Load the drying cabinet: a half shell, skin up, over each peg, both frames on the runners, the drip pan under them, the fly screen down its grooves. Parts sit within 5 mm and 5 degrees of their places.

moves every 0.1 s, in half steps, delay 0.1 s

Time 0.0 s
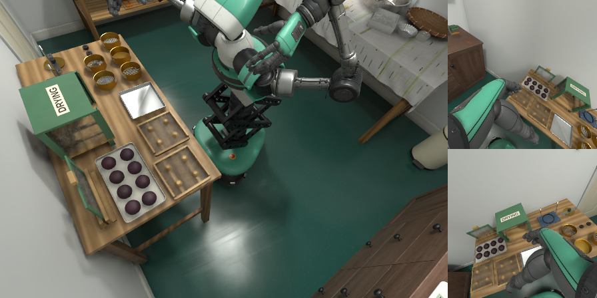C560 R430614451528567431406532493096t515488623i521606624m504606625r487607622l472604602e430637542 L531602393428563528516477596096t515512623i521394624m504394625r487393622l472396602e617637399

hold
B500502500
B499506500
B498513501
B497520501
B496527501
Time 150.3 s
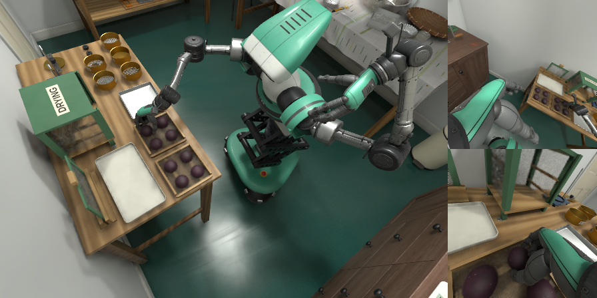C560 R432719399491594468403500526036t516509624i515577626m506544575r490540567l479539560e480681492 L576616364433564538530477592096t515512623i521394624m504394625r487393622l472396602e647654343

Ri500495500
Rt500503500i500497499r500500499
Rt500508500i500493499m500500497r500500497l500500498
R502502501t500509500l501500497
R501494503i500493499m500500497r500500497
R501490504t499509499m500500497r500500497l501501497
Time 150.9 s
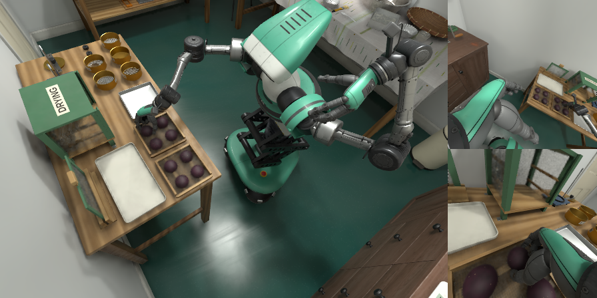C560 R432719399492595468403500526034t516511625i515576625m506544572r490540564l479539557e480681492 L576616364433564538530476592096t515512623i521394624m504394625r487393622l472396602e647654343

R501490509i501492499m500500497r500500497
R501496511m500500497r500500497l500500498
R502504507m500500497r500500497l500500498
R501506503
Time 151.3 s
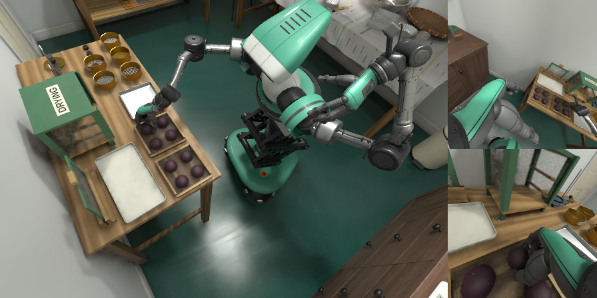C560 R432718401491594468403500526034t515511624i515576625m506544568r490540560l479540554e480681493 L576615364433564538530477592096t515512623i521394624m504394625r487393622l472396602e647654343

R500504500m500500497r500501498l500501498
hold
hold
Rm500501499r500501499l500501499
Rt500506500i500494500
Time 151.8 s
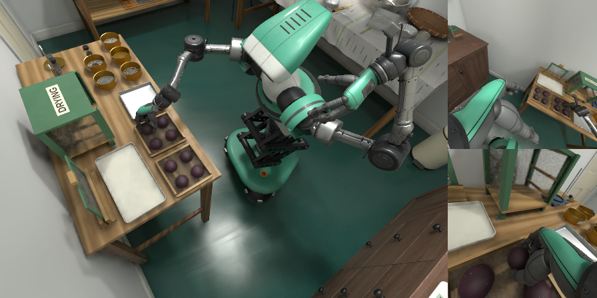C560 R432718401491595468403500526034t515511624i515576625m506544565r490541558l478541552e480681493 L576616364433564538530477592096t515512623i521394624m504394625r487393622l472396602e647654343

Rt500502500i500498500m501500500l501500500
Rt500499500i500501500m500499501r500499501l500499501
Rt500499500
Rt500498500i500502500
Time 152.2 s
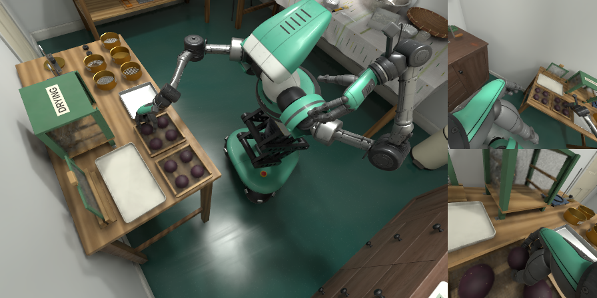C560 R432718401491595468403500526036t515510624i515578625m506544566r490540559l478540553e480681493 L575616364433564538530476592096t515512623i521394624m504394625r487393622l472396602e647654343

Rt500498500i500502500
Rt500498500
Rt500501500i500503500m500500503r500500502l501500502
R500496500t500502500i500503500m500500506l501499504
R500478500t500503500m500500506r500501504l500500503
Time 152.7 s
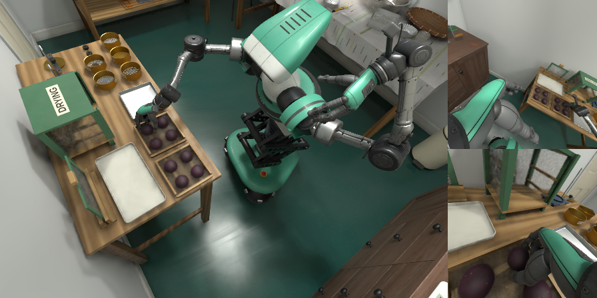C560 R432718401491595468403500526038t515509624i515581625m506544568r490540560l479540555e480681493 L575616364433564538530476592096t515512623i521394624m504394625r487393622l472396602e647654343

R502458501m500500505r500500504l500500503
R511442506m500500503r500500504l500500502
R525440515500496500500m500500502r500499503
R547456531500492500500l500500502
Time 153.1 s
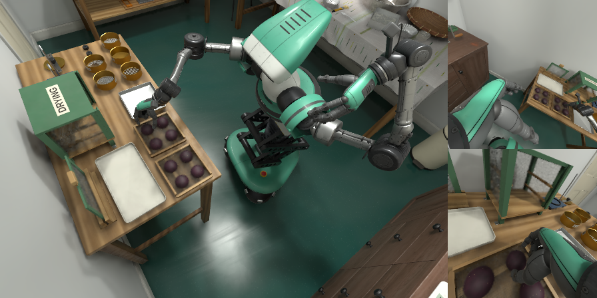C560 R434709402491594468403500525037t515511624i515582625m506543573r491540565l478540558e480677494 L575616364433564538530476592096t515512623i521394624m504394625r487393622l472396602e647654343

R566480541500488500500
R567498544501490498500l500500501
R555502536501492498500
R533502520
